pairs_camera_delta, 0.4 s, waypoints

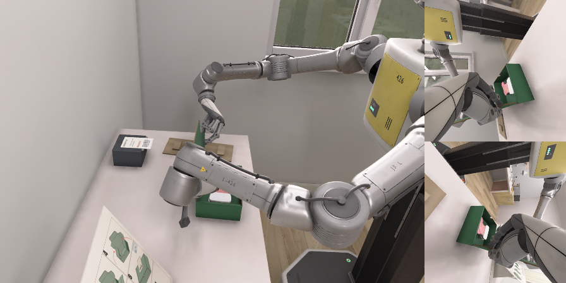R -28 -6 1240, -45 87 -18, 83 34 -45, 0, tips 17 42 133, 25 56 134, 8 60 135, -11 44 68. L -49 140 1007, -36 20 91, -90 19 -40, 0, tips 17 -43 133, 25 -57 135, 7 -62 135, -11 -67 131. Base. Camera 1598, 6 -85 -53

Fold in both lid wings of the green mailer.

R: position x=+8 y=+1 z=-1 rotation rx=+1.1 ry=+10.7 rz=+4.8 thumb thumb_x=+2 thumb_y=+22 thumb_z=-10 index index_x=-2 index_y=-11 index_z=-4 middle middle_x=-1 middle_y=-14 middle_z=-7 ring ring_x=+0 ring_y=+1 ring_z=-5 | L: position x=+8 y=-1 z=+1 rotation rx=-1.2 ry=-9.0 rz=-7.1 grip=-1 thumb thumb_x=+2 thumb_y=-23 thumb_z=-11 index index_x=-3 index_y=+14 index_z=-6 middle middle_x=-1 middle_y=+10 middle_z=-5 ring ring_x=+0 ring_y=+3 ring_z=-1
